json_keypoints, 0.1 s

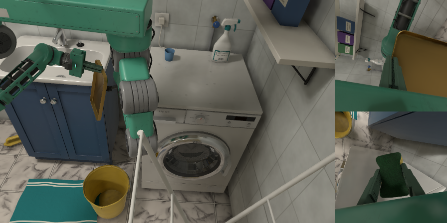R 279 -150 789, 47 10 -88, 71 56 44, 49. L 158 -86 1025, 4 -98 -21, -11 21 -97, 3. Base. Camera -721 -389 1667, 72 1 -69, 9 -99 8
{"right": {"points": [222.5, -161.9, 893.9, 254.6, -169.6, 773.5, 303.3, -131.3, 803.7]}, "left": {"points": [153.3, 31.2, 1050.9, 156.4, -83.6, 1014.2, 159.0, -88.3, 1036.2]}, "base": [0.0, 0.0, 0.000]}

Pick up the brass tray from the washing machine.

{"right": {"points": [222.6, -161.9, 868.9, 255.3, -169.0, 748.9, 302.6, -131.8, 778.3]}, "left": {"points": [153.3, 31.2, 1027.0, 156.5, -83.9, 991.5, 158.8, -88.0, 1010.9]}}
